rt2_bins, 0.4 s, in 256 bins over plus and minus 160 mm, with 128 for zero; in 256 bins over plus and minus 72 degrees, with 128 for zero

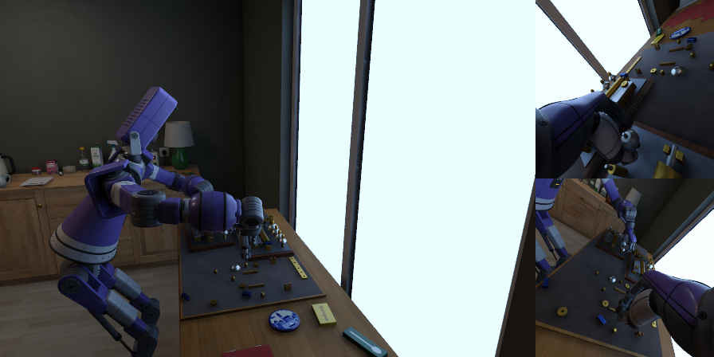R 469 -433 204, -1 0 -100, 18 98 0, 0, tips 15 42 124, 24 51 125, 6 50 125, -10 41 61. L 465 62 82, 2 -4 -100, -86 51 -4, 46, tips 15 -16 125, 23 -77 125, 6 -77 126, -10 -41 66. Base. Camera 274 -1424 748, 25 93 -27, 97 -26 0

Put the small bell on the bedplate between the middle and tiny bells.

0 128 128 128 128 128 128 255 128 128 128 128 128 128 128 128 128 128 128 128 128 114 155 128 128 128 118 128 131 128 128 124 128 128 124 128 128 128 128 128 128 128
